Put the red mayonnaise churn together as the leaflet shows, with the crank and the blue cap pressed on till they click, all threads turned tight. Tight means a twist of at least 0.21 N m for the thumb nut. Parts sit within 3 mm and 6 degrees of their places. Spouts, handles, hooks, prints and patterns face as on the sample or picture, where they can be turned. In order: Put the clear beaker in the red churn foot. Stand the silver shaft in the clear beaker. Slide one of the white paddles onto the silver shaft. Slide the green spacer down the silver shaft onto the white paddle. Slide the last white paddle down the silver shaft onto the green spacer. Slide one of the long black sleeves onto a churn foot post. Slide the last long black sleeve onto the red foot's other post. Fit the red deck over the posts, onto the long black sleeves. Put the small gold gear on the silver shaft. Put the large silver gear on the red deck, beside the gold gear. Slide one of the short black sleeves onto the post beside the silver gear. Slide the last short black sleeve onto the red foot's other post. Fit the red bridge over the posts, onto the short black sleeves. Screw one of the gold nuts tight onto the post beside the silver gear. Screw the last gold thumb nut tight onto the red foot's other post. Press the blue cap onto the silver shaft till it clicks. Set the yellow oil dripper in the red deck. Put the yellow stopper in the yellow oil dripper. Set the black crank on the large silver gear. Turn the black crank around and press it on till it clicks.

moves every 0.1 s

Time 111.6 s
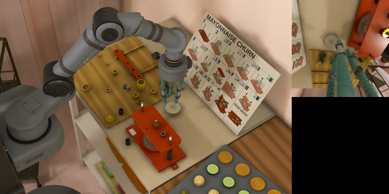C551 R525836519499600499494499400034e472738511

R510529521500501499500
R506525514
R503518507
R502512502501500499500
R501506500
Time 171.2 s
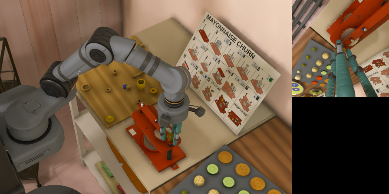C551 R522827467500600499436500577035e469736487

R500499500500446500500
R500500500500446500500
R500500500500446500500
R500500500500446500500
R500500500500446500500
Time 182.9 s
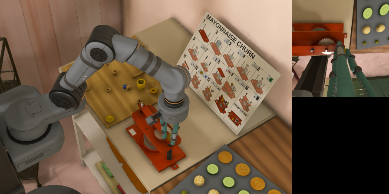C551 R522827467500600499595500468027e469730481

R500500500500554500500
R500500500500554500500
R500500500500554500500
R500500500500554500500
R500500500500554500500
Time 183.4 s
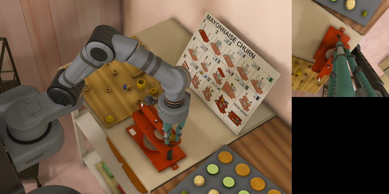C551 R522827467500600499523499403027e469731483

R500500500500554500500
R500500500500554500500
R500500500500554500500
R500500501500554500500
R500500501500554500500
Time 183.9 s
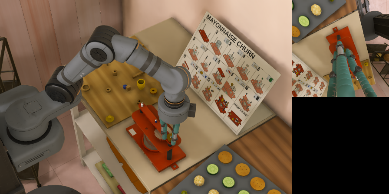C551 R522827466500600500430499428027e469733484

R500500501500554500500
R500500501500554500500e499506505
R500500501500554500500
R500500501500554500500
R500500501500554500500
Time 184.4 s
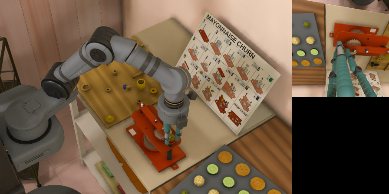C551 R522827466500600500402500521027e469735486

R500500501500554500500
R500500501500554500500
R500500501500554500500
R500500501500554500500
R501500501500554500500
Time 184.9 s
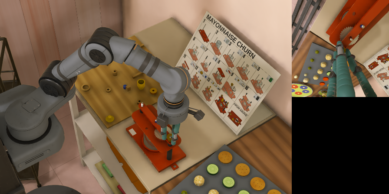C551 R522827467500600500465500594027e468737487

R501500501500553500500
R501500501500547500500
R501500501500538500500
R501500501500523500500
hold
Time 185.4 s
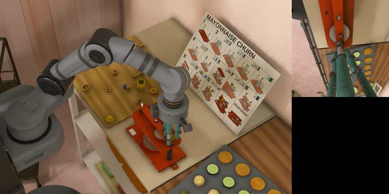C551 R522827467500600500531500595027e468738487

hold
hold
R501500501500499500510
R501500501500499500508
hold
R500500499
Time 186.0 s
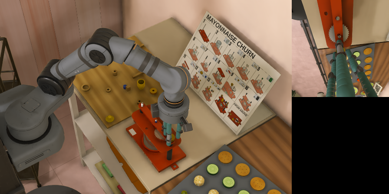C551 R522827467500600500531500595035e468738487

hold
hold
hold
R500500500500485500500
R500500500500468500500
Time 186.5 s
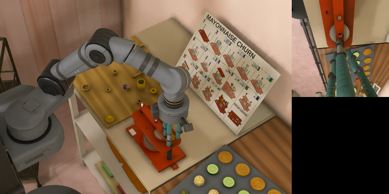C551 R522827467500600500522500597035e468738487

R500500500500456500500
R500500500500450500500
R500500500500446500500
R500500500500446500500
R500500500500446500500e500500500
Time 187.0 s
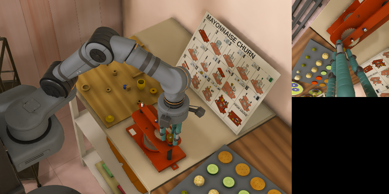C551 R522827467500600500436500577035e469736486

R500500500500446500500
R500500500500446500500
R500500499500446500500
R500500499500446500500
R500500500500446500500
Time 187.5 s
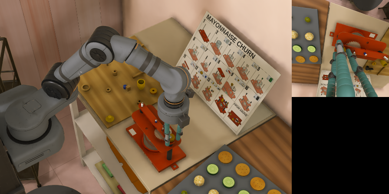C551 R522827467500600499401500487035e469735486

R500499500500446500500
R500500500500446500500
R500500500500446501500
R500500500500446501500
R500500500500446500500
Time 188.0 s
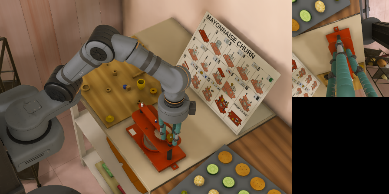C551 R522827467500600499458499409035e469732485

R500500500501446500500
R500500500500446500500
R501500500500446500500
R500500501500446500500
R500500500500446500500
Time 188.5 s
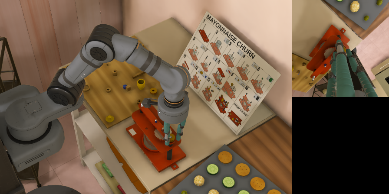C551 R522827467501600499555499416035e469730483

R500500500500446501500
R500500500500446501500
R500500500500446500500e500499498
R500500500500447500500
R499500500500453500500
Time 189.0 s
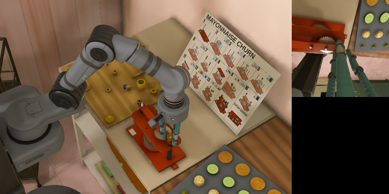C551 R522827467500600499600500501035e469729481

R500500500500461500500
R500500500500478500500
R500500500500492500500
hold
hold
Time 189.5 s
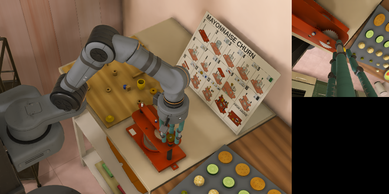C551 R522827467500600499593500538035e469729480

R500500500500501500484
hold
hold
hold
hold
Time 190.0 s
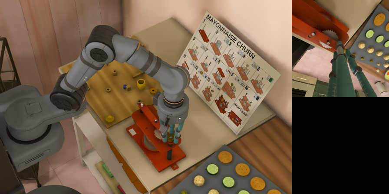C551 R522827467500600499593500537028e469729480

hold
hold
hold
R500500500500514500500
R500500500500530500500
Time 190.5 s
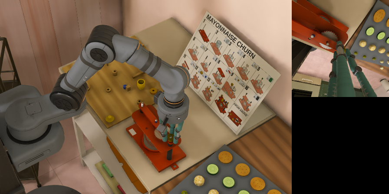C551 R522827467500600499597500523027e469729480

R500500500500542500500
R500500500500548500500
R500500500500550500500
R500500500500551500500
R500500500500552500500
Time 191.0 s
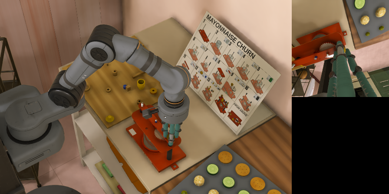C551 R522827467500600499579500438027e469730482

R500500500500551500500
R500500500500551500500
R500500500500551500500
R500500500500551500500
R500500500500551500500
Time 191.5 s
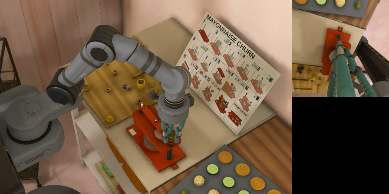C551 R522827467500600499495499400027e470731483

R500500500500551500500e498505505
R500500501500551500500
R500500501500551500500
R500500501500551500500
R500500501500552500500
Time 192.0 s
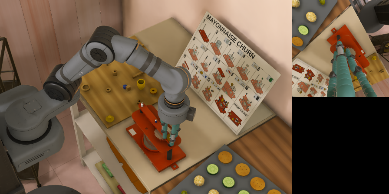C551 R522827466499600500416499446027e469734485

R500500501500551500500
R500500501500551500500
R500500501500551500500
R500500501499551500500
R500500501499551500500
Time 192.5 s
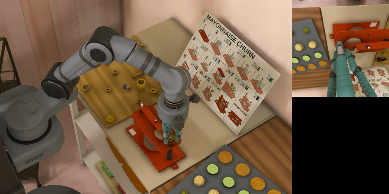C551 R522827467499600499407500536028e469735486

R501500501500546500500
R501500501501539500500
R501500500500525500500
R500500500
hold
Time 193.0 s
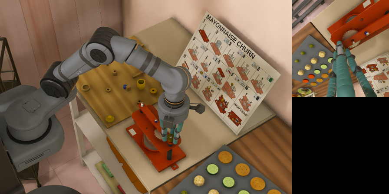C551 R522827467499600500432500573027e469736486

hold
hold
R499500500500507500500
R499500500500514500500
R499500500500518500500
R499500500500518500500
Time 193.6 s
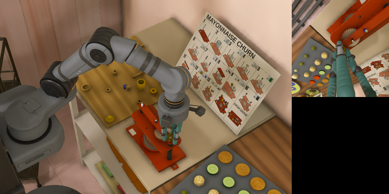C551 R522827467500600499443501582028e469736487

R499500500501513500500
hold
hold
hold
R499500501500501500514
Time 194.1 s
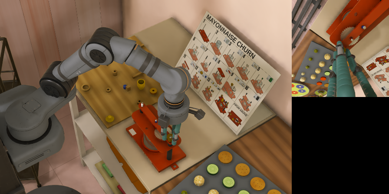C551 R522827466500600500452500588027e469737486

hold
hold
hold
R501500500
hold
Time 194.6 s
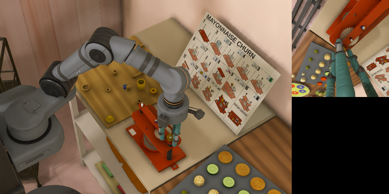C551 R522827467500600500452500588041e468736487

hold
hold
R500493500500500500506
R500485502
R498478510
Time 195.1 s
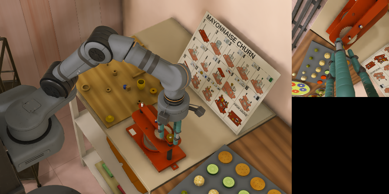C551 R522823468500600500452500588047e468735487

R496476520500499500500
R495484532500496500500
R494495538500491501500
R495501532500480501500
R496502522500469500500
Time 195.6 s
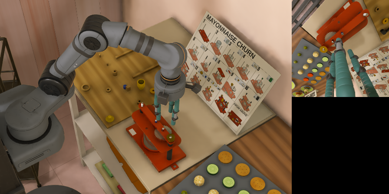C551 R519818483500600499434500575047e463732495

R497502518500464500500
R496503520501462500500
R496505524501461500500
R496505526500460500500e496501513
R496506529500461500500
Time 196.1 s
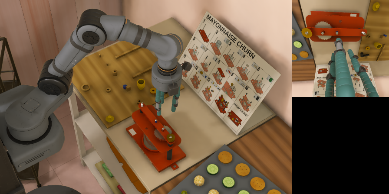C551 R517820496500600500401500513047e460731501

R495507531500461500500
R494508534500461500500
R494509536500461500500
R494509537500461500500
R495509535501461500500
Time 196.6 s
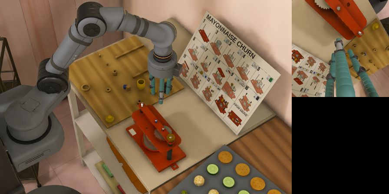C551 R514825515500600499418499443047e458731509

R495510531501461500500
R495510527500462500500
R496510525500462500500
R496510524501461500500
R497509521501462500500
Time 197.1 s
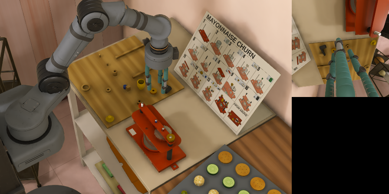C551 R512830529500600499477499403047e459732516

R498509518500465500500
R497512521500471500500
R496517525500478500500
R495526530501488500500
R495533531
